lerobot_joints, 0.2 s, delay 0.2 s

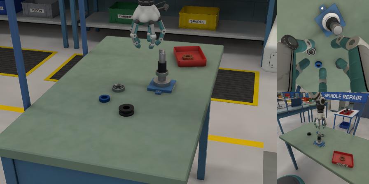R joints 10 41 94 0 45 -108, 625 -103 200, 0 0 -100, -14 99 0, 64, tips 0 -40 146, 38 -12 146, 24 32 147, -24 32 147, -37 -12 146. Torso joints 859. Base. Camera 91 1225 724, 35 -81 -46, -92 -39 -2
{"j1.pos": 10.3, "j2.pos": 40.6, "j3.pos": 94.3, "j4.pos": -0.2, "j5.pos": 45.2, "j6.pos": -108.1, "grip.pos": 40, "thumb_x.pos": 0.0, "thumb_y.pos": -39.7, "thumb_z.pos": 146.3, "index_x.pos": 37.8, "index_y.pos": -12.5, "index_z.pos": 146.4, "middle_x.pos": 23.8, "middle_y.pos": 32.0, "middle_z.pos": 146.7, "ring_x.pos": -23.6, "ring_y.pos": 31.9, "ring_z.pos": 146.7, "little_x.pos": -37.1, "little_y.pos": -12.0, "little_z.pos": 146.2, "t1.pos": 859.4, "forward.pos": 0.0, "left.pos": 0.0, "turn_left.pos": 0.0}

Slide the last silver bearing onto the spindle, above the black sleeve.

{"j1.pos": 5.8, "j2.pos": 53.4, "j3.pos": 78.0, "j4.pos": -0.1, "j5.pos": 48.4, "j6.pos": -103.7, "grip.pos": 40, "thumb_x.pos": 0.0, "thumb_y.pos": -39.8, "thumb_z.pos": 146.2, "index_x.pos": 37.5, "index_y.pos": -12.7, "index_z.pos": 146.4, "middle_x.pos": 24.0, "middle_y.pos": 32.5, "middle_z.pos": 146.3, "ring_x.pos": -23.9, "ring_y.pos": 32.1, "ring_z.pos": 146.4, "little_x.pos": -37.4, "little_y.pos": -12.3, "little_z.pos": 145.9, "t1.pos": 859.4, "forward.pos": 0.2, "left.pos": -0.1, "turn_left.pos": 0.0}
